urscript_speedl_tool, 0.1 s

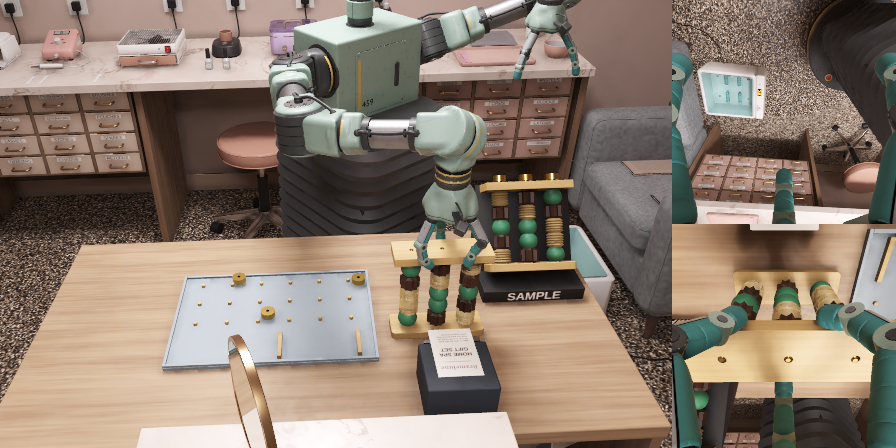R 184 670 928, 0 100 1, -89 0 46, 69, tips 0 -41 146, 34 17 146, -43 24 147. L 476 519 1477, 0 100 0, -78 0 -62, 142, tips 0 82 147, 71 -41 147, -71 -41 147. Base. Camera 859, -1 54 84, 100 2 0

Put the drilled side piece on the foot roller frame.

speedl(in_tool([0.001, 0.000, 0.024, 0.00, 0.00, 0.00]), a=5) # right
rq_move(157) # right
set_thumb([0.000, 0.000, 0.000]) # right
set_index([0.000, 0.000, 0.000]) # right
set_middle([0.000, 0.000, 0.000]) # right
speedl(in_tool([0.000, 0.000, 0.000, 0.00, 0.00, 0.00]), a=5) # left
rq_move(0) # left
set_thumb([0.000, 0.000, 0.000]) # left
set_index([0.000, 0.000, 0.000]) # left
set_middle([0.000, 0.000, 0.000]) # left
set_base([0.000, 0.000, 0.00])
